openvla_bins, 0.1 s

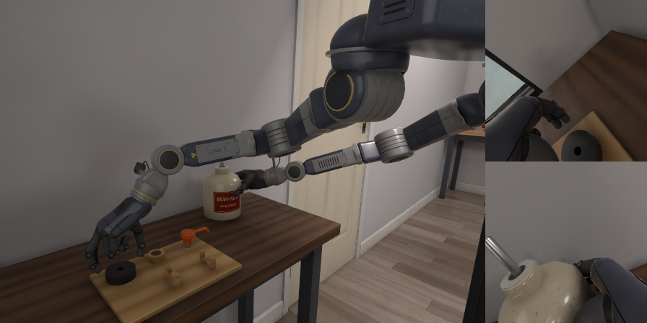R -50 91 1022, -84 47 -27, -41 -21 89, 96, tips 15 -20 119, 22 114 120, 4 111 123, -12 110 120, -28 103 103. L -267 209 651, -1 97 23, 79 -13 59, 75, tips 15 -2 124, 24 -92 126, 6 -92 125, -10 -40 66, -22 -39 59. Base. Camera 415, 1 -97 -23

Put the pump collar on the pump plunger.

128 128 128 128 128 128 255 128 128 128 128 128 128 128 128 128 128 128 128 128 128 128 128 134 129 128 128 128 198 128 128 128 128 128 128 128 128 128 128 128 128 128 128 128 128 128 128
